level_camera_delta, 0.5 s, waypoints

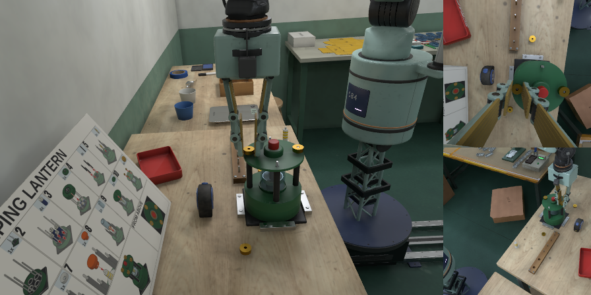R 40 345 617, 0 100 0, 100 0 -7, 24. Base. Camera 525, -3 49 87, 100 6 0

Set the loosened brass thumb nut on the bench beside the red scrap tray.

R500500499500404500498
